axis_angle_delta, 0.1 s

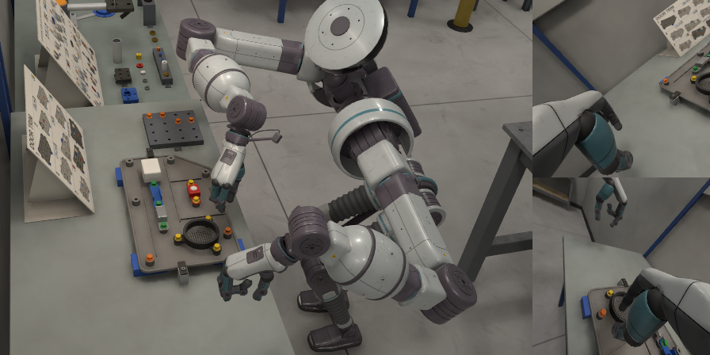R 516 291 135, 1 0 -100, 58 81 0, 14, tips 21 35 153, 23 82 155, 9 55 89. L 518 666 193, 1 -1 -100, -100 2 -1, 29, tips 22 -24 153, 22 -93 155, 9 -54 92. Base. Camera 717 1616 1348, -17 -75 -64, -98 14 10

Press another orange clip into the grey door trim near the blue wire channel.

right position: 1.2 -5.8 0.4; rotation: -0.17 0.17 -0.97 2.1; gripper: 1.4; thumb: -0.1 0.0 0.0; index: 0.0 0.0 0.0; middle: 0.0 -0.1 0.2
left position: 0.1 -0.1 0.1; rotation: 0.94 0.34 -0.08 0.1; thumb: 0.0 0.0 0.0; index: 0.0 0.0 -0.1; middle: 0.0 0.0 0.0
base: 0.0 0.0 0.0
